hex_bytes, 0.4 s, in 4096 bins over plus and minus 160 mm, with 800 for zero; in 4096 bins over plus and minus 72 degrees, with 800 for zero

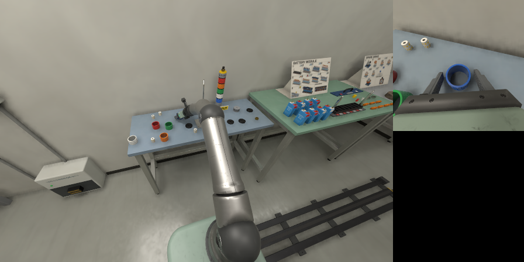R -132 632 843, -50 64 58, 76 1 65, 73. Base. Camera 1395, 0 69 72, 100 0 0

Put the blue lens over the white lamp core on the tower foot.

7FB801804800800800951800800800
